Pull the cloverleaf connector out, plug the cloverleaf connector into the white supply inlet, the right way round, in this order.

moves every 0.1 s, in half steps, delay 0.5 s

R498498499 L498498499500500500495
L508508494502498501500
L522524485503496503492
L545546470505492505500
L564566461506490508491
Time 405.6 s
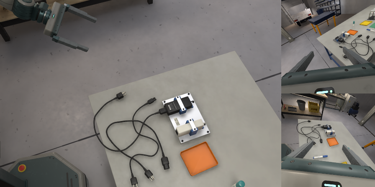C561 R530730277518557580598483490128e456745201 L453727442588547491482515403127e318662469

L579576452508486510500
L582580449509484513492
L581578445511484513500
R497498497 L579576442511482513492
L578572438511482513500e673658477
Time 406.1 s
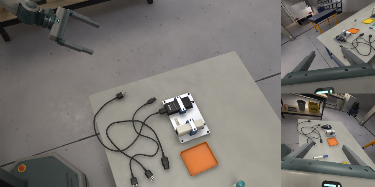C561 R530730277518557580598483490128e456744201 L460734438587549496486517403106e329672475

L579570436512480516492e683642457
L579566434514478516500e686630437
L578562429516476519492
L577558427516476519500
L576554423516474519493
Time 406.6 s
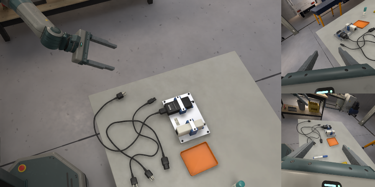C561 R530730277518558580598483490128e456744201 L479752427581558510496523403090e363707479

L573548420517472521500
L570544415519470522494
L568538414519470522500
L566536412519470523493
L564534411519470523500
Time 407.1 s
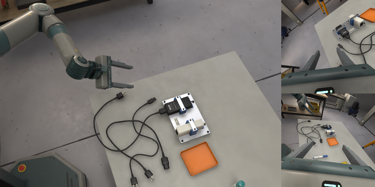C561 R530730277518558580598483490128e456745201 L497766412569566530508534406067e403731462

L563534409519470523496e625468336
L556528420517472521500e609446353
L548520436514476516500e587442374
L531512459510484511500
hold
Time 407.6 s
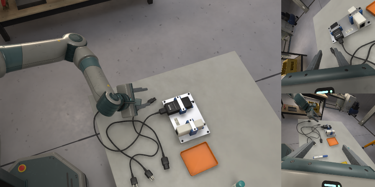C561 R530730276518558580598483490128e456745201 L513776392547571553521549415054e437739428

hold
hold
hold
hold
hold
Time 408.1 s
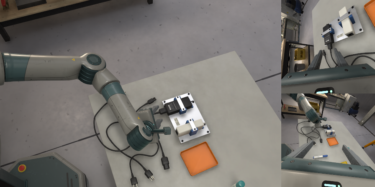C561 R530730276518557580598483490128e455745201 L523780379528569567528561426050e454731403

hold
hold
hold
L502520515500500500488
L509542529500500500486
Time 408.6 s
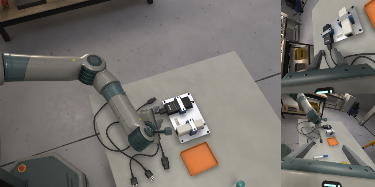C561 R530730276518557580598483490128e455745201 L523781379529569566528560425050e454731404

L511556538
L513552538
L510542534
L509532529
L507522522
L506516516
L501508511
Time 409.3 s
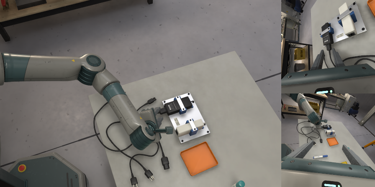C561 R530730276518557580598483490128e455745201 L525788384528569567528561425036e452734405

hold
hold
hold
L498498499500500500464
hold
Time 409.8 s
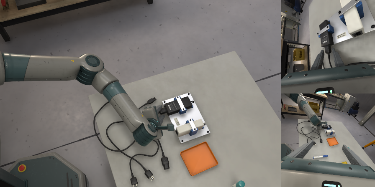C561 R530730276518557580598483490128e455745201 L527795389529569566528561425036e451735406

hold
hold
hold
hold
hold
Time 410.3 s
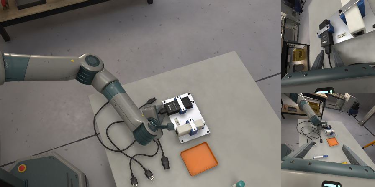C561 R530730276518557580598483490128e455745201 L527795389529569566528560425025e450735407

hold
hold
hold
hold
hold
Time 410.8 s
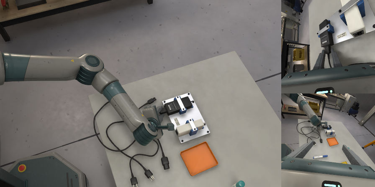C561 R530730276518557580598483490128e455745201 L527795389529569567528561425025e450735407

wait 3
L492498500
L486498496
L477498494
L470496490
L460496487
L458496485
L471496490
R499498502
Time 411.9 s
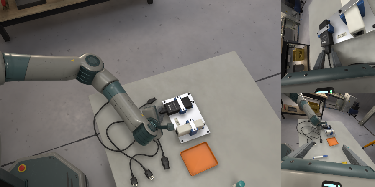C561 R531730276518557580598483490128e455745200 L527795389530569566528560425025e450735407

L497502503
hold
R498498501
hold
hold
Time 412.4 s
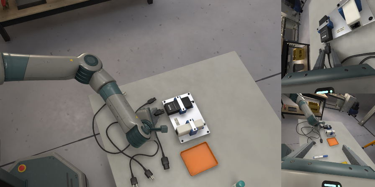C561 R530730276518557580598483490128e455745200 L521794387529569566528560425025e449737408

hold
hold
hold
L496496501
hold
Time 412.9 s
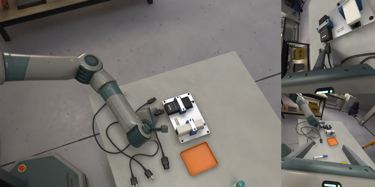C561 R530730276518557580598483490128e455744201 L521794387529569566528560425025e449737408

hold
hold
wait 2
L498490501490500497500
L498480499483500494500
R497496503 L500470500471500490500
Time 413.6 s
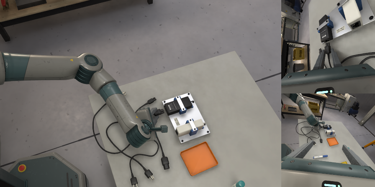C561 R530730276518557580598483490128e455745200 L521794387529569566528561425025e449737409

L500464494466500487500
L502462492460498486500
L504464486458500485500
L505466483458500485500
L506468479460500486500
L507474473460500486500
L510478470458500485500
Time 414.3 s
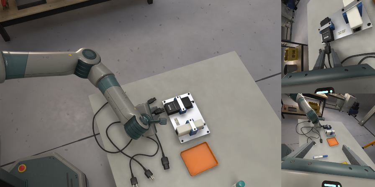C561 R530730276518557580598483490128e455744201 L521789386533578554531545416025e445736418

L512484464458500485500
L514484462459500483500
L514490454459500483500
L515494450459500483500
L516500448458500485500
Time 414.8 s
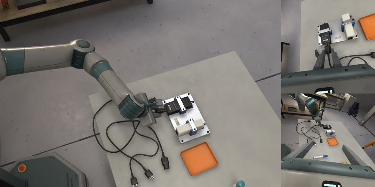C561 R530730276518557580598483490128e455744201 L523783381543586528535513407025e439737427

L518500449458500485500
L518502449458500485500
L515506450458500485500
L514510454459500483500
L513514460459500483500
